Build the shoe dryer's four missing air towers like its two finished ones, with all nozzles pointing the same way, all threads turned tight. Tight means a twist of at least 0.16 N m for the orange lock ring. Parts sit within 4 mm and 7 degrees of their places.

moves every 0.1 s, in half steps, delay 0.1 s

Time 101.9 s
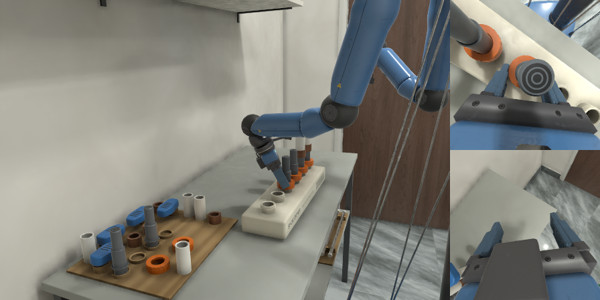C516 R639545651477571567594500533094e675544547 L553612542546589493485500401059e580540489

L501502503502570501500
L501502503500526500500
hold
L500500500
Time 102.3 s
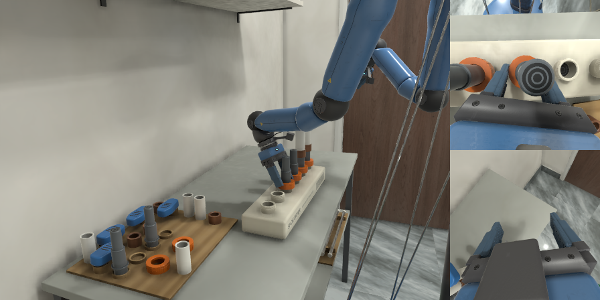C516 R639545651476571567594500533094e675544547 L553612542536589471437500422066e578537497

hold
L500500500502496501500
L500500500502462501500
L501500498500424500500
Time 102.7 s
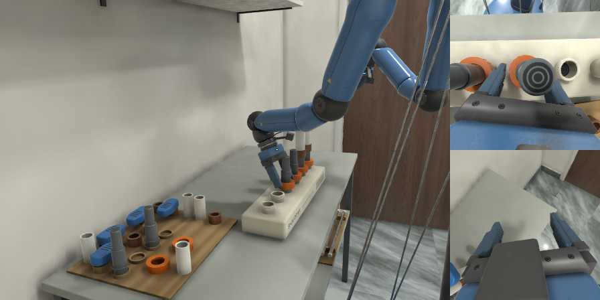C516 R639545651477571567594500533094e675544547 L553612542536589472438500422070e578537497

L499500497500406500500
L500500496500402500500
L500500496500402500500
L501500498498402499500
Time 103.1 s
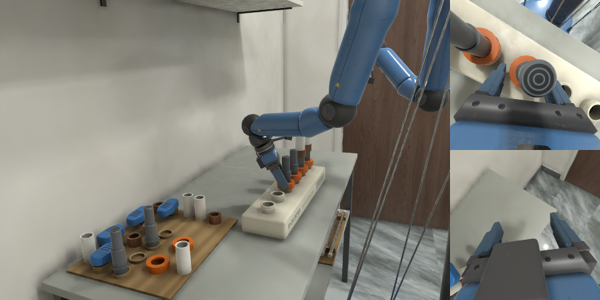C516 R639545651476571567594500533094e675544547 L553612542545589495489500401070e581541487

L503500499498402499500
L503500499500402500500
L503500499500402500500
L501500498500402500500
